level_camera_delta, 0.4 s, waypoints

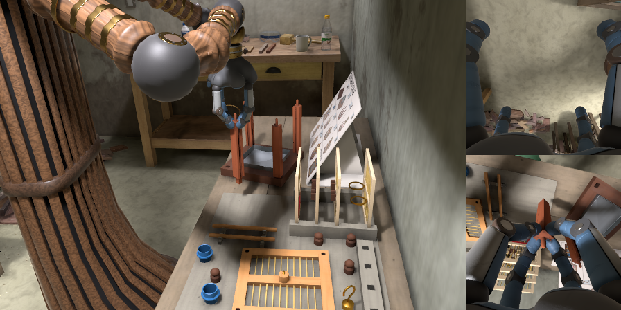R -20 406 1045, 0 100 -1, 72 1 69, 16, tips 0 -18 178, 19 0 178, 0 17 178, -17 0 178. L -72 569 2072, 0 100 0, 62 0 -79, 195, tips 0 110 179, 110 0 179, 0 -110 179, -110 0 179. Camera 673, -3 44 90, 100 7 0

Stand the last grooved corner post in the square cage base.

R463504656501465500485t500530479i459498467m499459468r542500466 L500500500
